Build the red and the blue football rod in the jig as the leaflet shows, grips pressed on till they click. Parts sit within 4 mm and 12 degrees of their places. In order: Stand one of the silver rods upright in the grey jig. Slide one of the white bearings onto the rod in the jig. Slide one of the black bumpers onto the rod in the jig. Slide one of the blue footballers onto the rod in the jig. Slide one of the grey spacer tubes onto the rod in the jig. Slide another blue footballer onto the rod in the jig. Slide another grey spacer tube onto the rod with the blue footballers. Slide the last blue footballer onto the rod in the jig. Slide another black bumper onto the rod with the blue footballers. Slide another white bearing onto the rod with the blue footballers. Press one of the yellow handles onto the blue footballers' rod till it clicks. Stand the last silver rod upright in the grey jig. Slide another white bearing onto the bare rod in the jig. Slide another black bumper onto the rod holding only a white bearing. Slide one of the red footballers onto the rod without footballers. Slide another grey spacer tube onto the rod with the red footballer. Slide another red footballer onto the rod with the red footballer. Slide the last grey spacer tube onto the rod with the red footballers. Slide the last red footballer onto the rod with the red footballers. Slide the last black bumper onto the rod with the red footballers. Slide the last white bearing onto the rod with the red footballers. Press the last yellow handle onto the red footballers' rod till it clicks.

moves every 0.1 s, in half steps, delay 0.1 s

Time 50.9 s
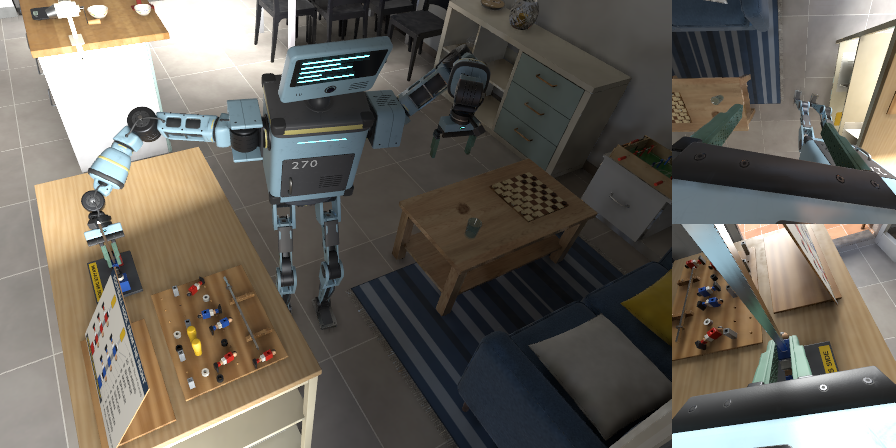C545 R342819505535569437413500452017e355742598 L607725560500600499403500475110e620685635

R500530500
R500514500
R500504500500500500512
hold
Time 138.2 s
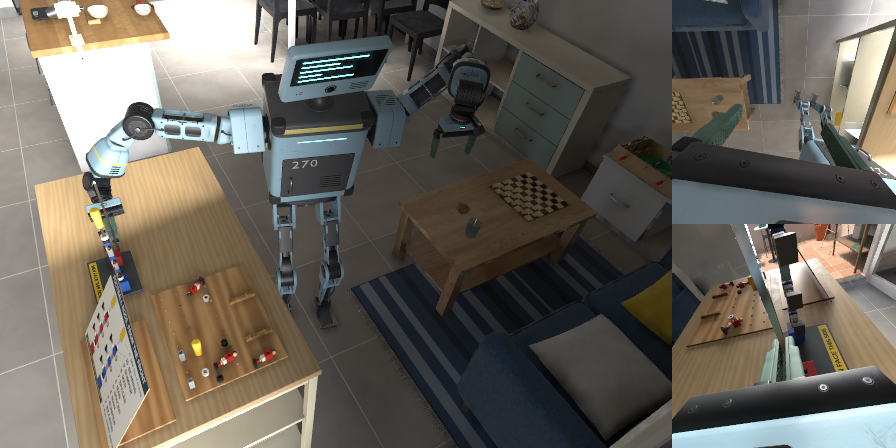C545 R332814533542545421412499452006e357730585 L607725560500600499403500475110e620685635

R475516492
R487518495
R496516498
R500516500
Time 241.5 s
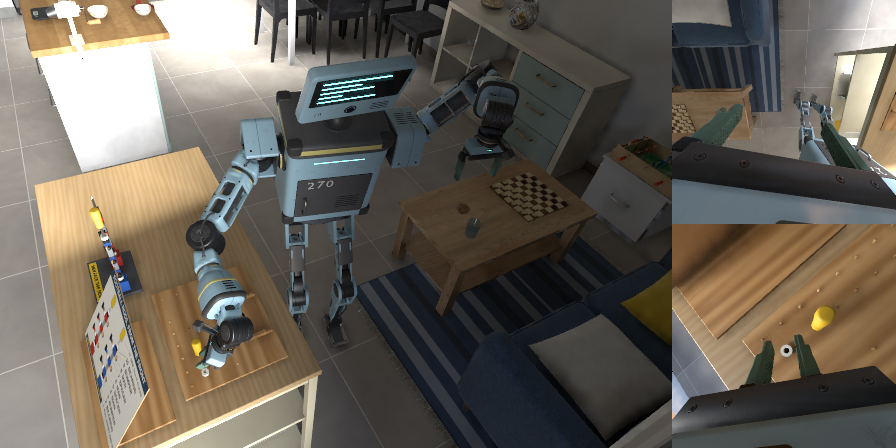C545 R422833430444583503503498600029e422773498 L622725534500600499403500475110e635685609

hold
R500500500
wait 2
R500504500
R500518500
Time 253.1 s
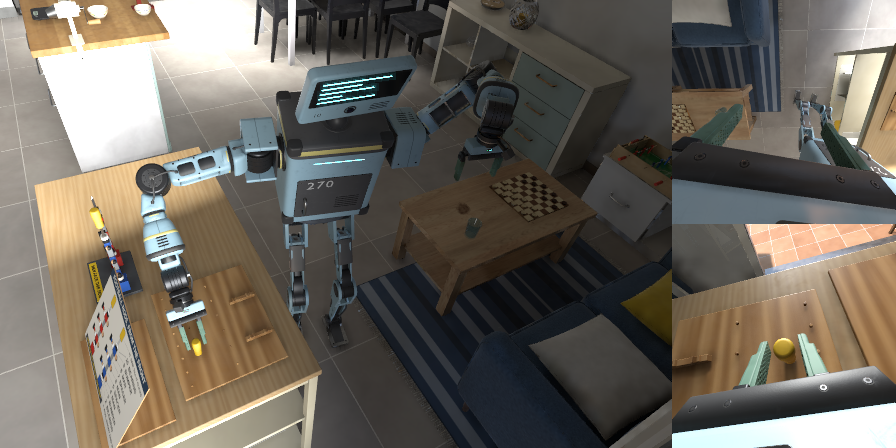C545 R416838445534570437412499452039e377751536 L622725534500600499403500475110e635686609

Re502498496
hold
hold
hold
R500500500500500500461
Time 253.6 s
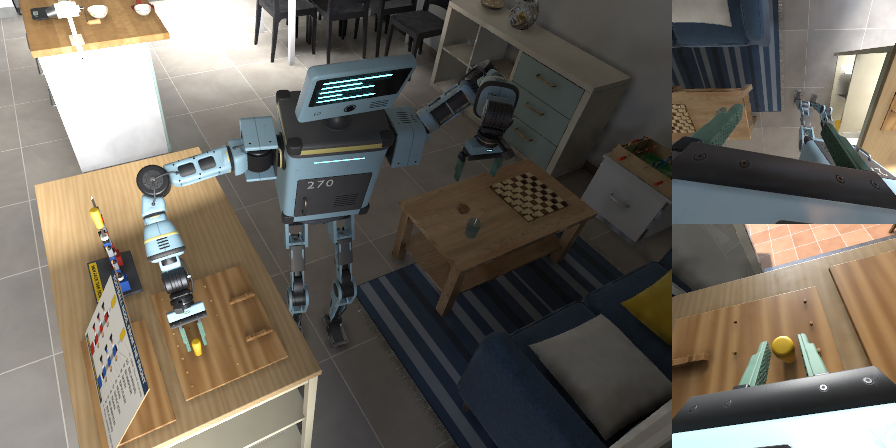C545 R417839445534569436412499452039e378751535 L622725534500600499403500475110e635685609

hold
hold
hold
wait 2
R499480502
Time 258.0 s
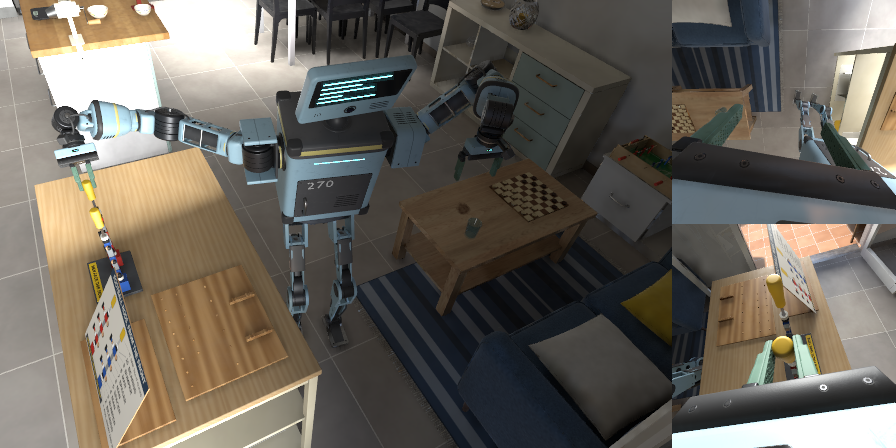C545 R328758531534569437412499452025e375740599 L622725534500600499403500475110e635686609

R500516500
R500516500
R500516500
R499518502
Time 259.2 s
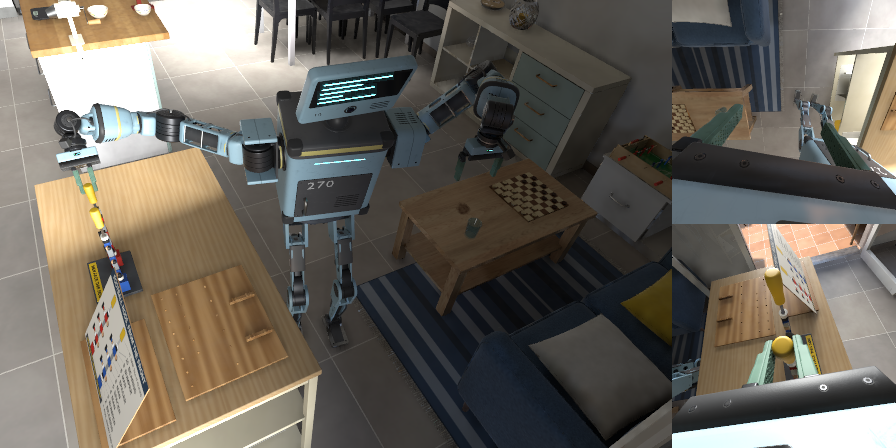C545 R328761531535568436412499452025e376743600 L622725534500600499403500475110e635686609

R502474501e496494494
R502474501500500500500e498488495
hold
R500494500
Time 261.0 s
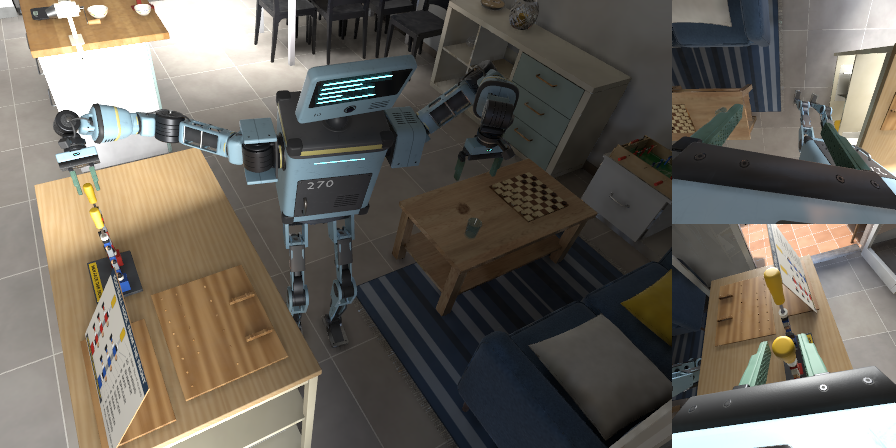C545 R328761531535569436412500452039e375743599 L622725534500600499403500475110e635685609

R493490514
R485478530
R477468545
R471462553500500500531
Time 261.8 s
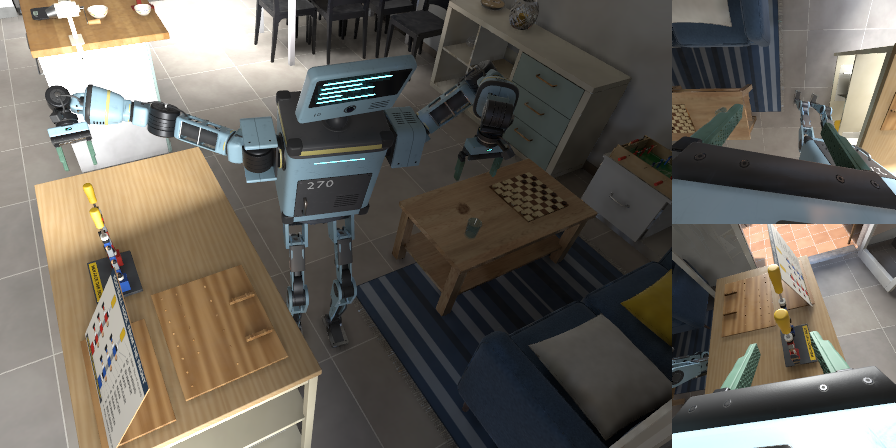C545 R319749548534569436412500452070e374732593 L622725534500600499403500475110e635685609

R495500511501498498500e497480474
R496504512502498496500e499472470
R492496516502502501500e500472469
R492492512e499480475
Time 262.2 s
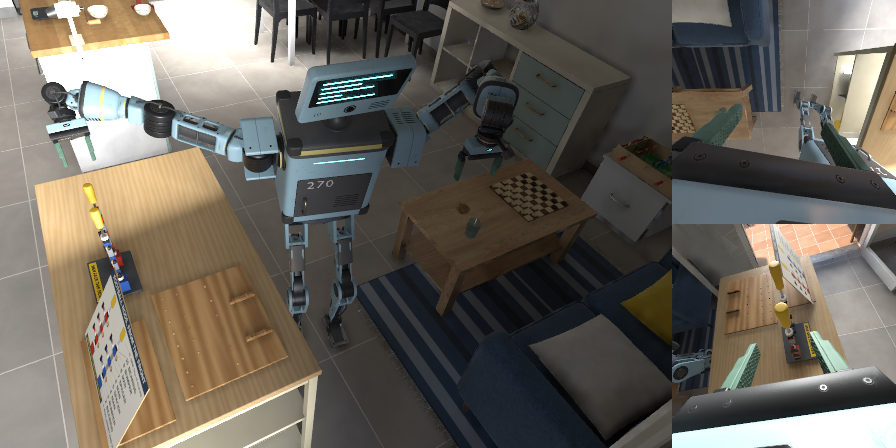C545 R317748551536569437412501452070e373727586 L622725534500600499403500475110e635685609

R498496504e500490482
R499498502
hold
hold
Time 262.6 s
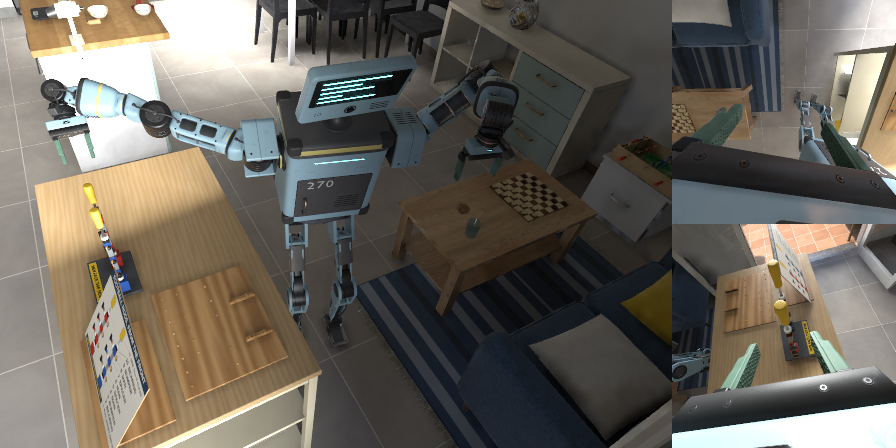C545 R317747553534569437412500452070e373724581 L622725534500600499403500475110e635685609

hold
hold
hold
hold
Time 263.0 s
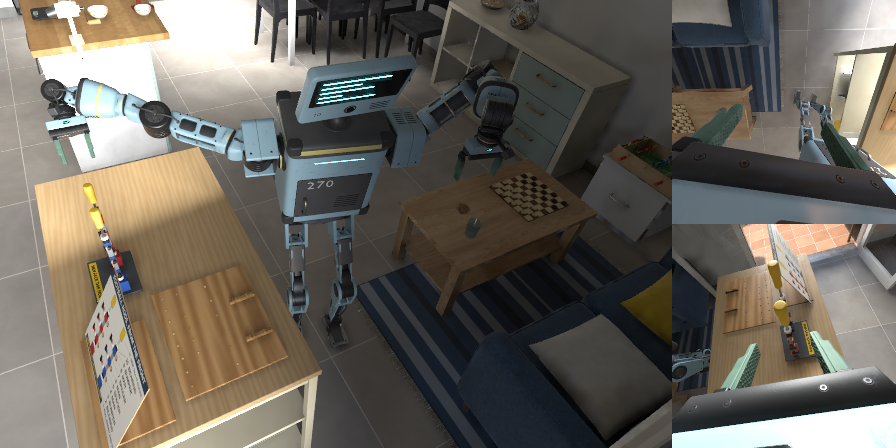C545 R317747553534569436412500452070e373725581 L622725534500600499403500475110e635685609

hold
hold
hold
hold
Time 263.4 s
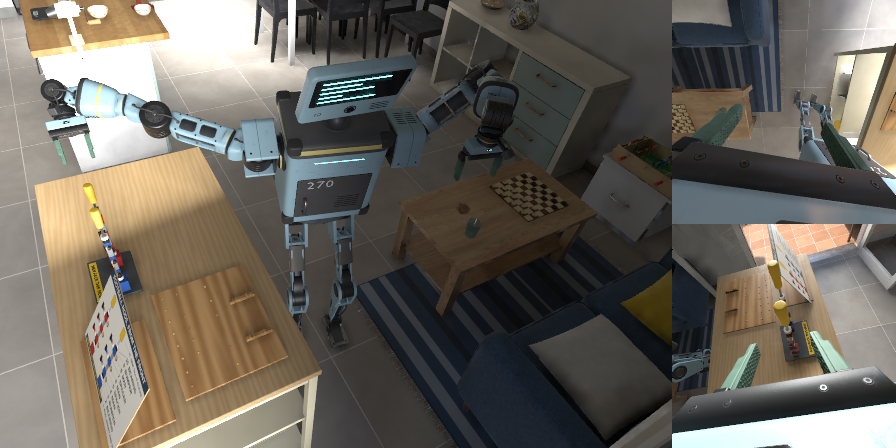C545 R317747553534569436412500452070e373725581 L622725534500600499403500475110e635685609

done
